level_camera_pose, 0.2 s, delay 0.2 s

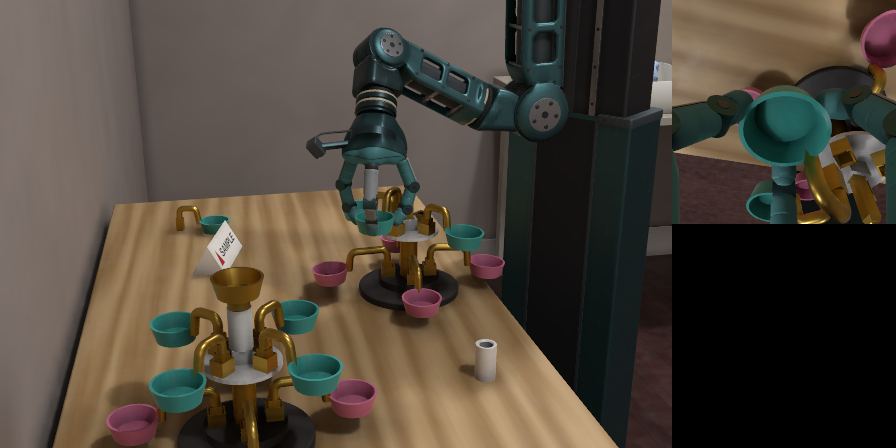R 50 434 1226, 0 100 0, 16 0 99, 48, tips 0 -32 151, 28 16 152, -28 16 152. Base. Camera 598, -1 34 94, 100 2 0
R513609556500600500516500599048t500500500i500500500m500500500 B500500500

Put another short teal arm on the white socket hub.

R510610563500600500530500596033t500512496i483490493m518490493
